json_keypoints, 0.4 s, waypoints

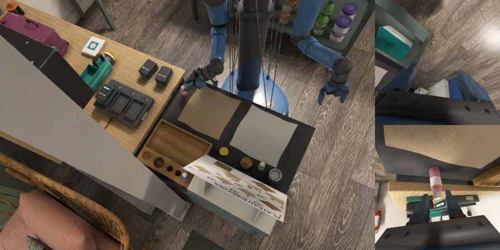R 249 -401 946, -1 -74 -67, 100 -2 0, 38. L 404 321 916, 26 0 -97, 0 100 0, 94. Base. Camera 1051 -235 2278, -39 -12 -91, 3 99 -14
{"right": {"points": [250.4, -312.4, 1026.6, 219.6, -400.6, 945.9, 277.5, -402.0, 946.1]}, "left": {"points": [372.6, 320.9, 1031.6, 403.7, 378.0, 915.8, 404.0, 264.0, 915.8]}, "base": [0.0, 0.0, 0.000]}

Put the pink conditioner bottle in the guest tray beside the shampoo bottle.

{"right": {"points": [248.0, -334.4, 988.6, 211.9, -423.0, 907.8, 283.7, -423.6, 908.2]}, "left": {"points": [373.7, 320.4, 1032.1, 403.4, 377.4, 915.9, 403.3, 263.4, 915.8]}, "base": [-0.1, 0.1, 0.000]}
